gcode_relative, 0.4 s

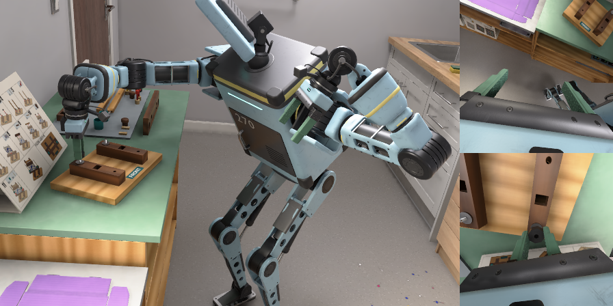R 661 -190 97, 0 0 -100, 57 82 0, 29. L 309 321 305, 44 -25 -86, -51 -86 0, 110. Base. Camera 1147 1027 765, -60 -66 -45, -77 64 8

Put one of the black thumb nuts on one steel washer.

T1 G91 G1 X-0.1 Y0.0 Z-4.3 A-0.3 B-0.4 C0.0 S0.0
